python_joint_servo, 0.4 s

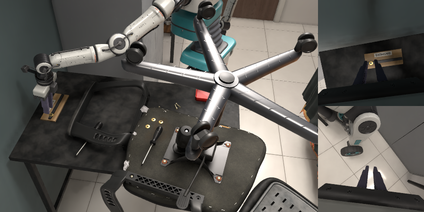R joints -6 60 -82 79 -63 -9 -103, 87 -364 449, 16 24 -96, 94 -34 8, 18. L joints 28 65 14 32 47 -85 -32, 323 794 797, 14 5 -99, 40 -92 1, 26. Torso joints 332. Base. Camera -624 1365 1845, 38 -59 -72, -83 -56 2
right.servo_j([-0.107, 1.055, -1.429, 1.381, -1.091, -0.150, -1.798])
right.gripper.move(0.018)
left.servo_j([0.496, 1.142, 0.242, 0.561, 0.813, -1.484, -0.554])
left.gripper.move(0.026)
torso.move(0.332)
base.move(0.000, 0.000, 0.000)

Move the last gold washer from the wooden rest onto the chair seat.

left.servo_j([0.503, 1.140, 0.236, 0.555, 0.808, -1.474, -0.556])
